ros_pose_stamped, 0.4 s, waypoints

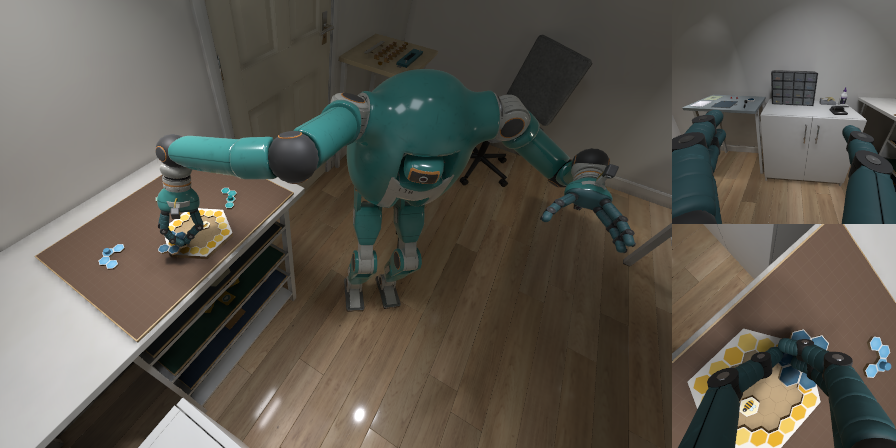R 291 -677 931, 31 -15 -94, 17 -96 22, 1, tips 0 -10 145, 12 2 144, -12 14 147. L 470 217 1111, 82 -57 -7, -57 -82 -3, 126, tips 0 75 145, 12 -74 147, -12 -74 147. Base. Camera 828 -376 1596, -64 11 -76, 11 99 5
right_pose: {position: {x: 0.2910, y: -0.6771, z: 0.9308}, orientation: {x: 0.979, y: 0.101, z: 0.150, w: 0.095}}
right_gripper: {position: 0.0013}
right_thumb: {thumb_x: 0.0000, thumb_y: -0.0100, thumb_z: 0.1449}
right_index: {index_x: 0.0115, index_y: 0.0023, index_z: 0.1436}
right_middle: {middle_x: -0.0115, middle_y: 0.0144, middle_z: 0.1467}
left_pose: {position: {x: 0.4700, y: 0.2172, z: 1.1111}, orientation: {x: 0.695, y: -0.229, z: 0.653, w: 0.196}}
left_gripper: {position: 0.1261}
left_thumb: {thumb_x: 0.0000, thumb_y: 0.0752, thumb_z: 0.1454}
left_index: {index_x: 0.0115, index_y: -0.0741, index_z: 0.1465}
left_middle: {middle_x: -0.0115, middle_y: -0.0741, middle_z: 0.1465}
base: {forward: 0.0000, left: 0.0000, turn_left: 0.000}

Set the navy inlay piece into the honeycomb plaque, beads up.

right_pose: {position: {x: 0.2598, y: -0.6571, z: 0.9299}, orientation: {x: 0.928, y: 0.328, z: 0.166, w: 0.055}}
right_gripper: {position: 0.0000}
right_thumb: {thumb_x: 0.0000, thumb_y: -0.0030, thumb_z: 0.1413}
right_index: {index_x: 0.0115, index_y: 0.0019, index_z: 0.1434}
right_middle: {middle_x: -0.0115, middle_y: 0.0045, middle_z: 0.1434}
left_pose: {position: {x: 0.4701, y: 0.2173, z: 1.1109}, orientation: {x: 0.695, y: -0.229, z: 0.653, w: 0.195}}
base: {forward: -0.0001, left: -0.0002, turn_left: 0.000}
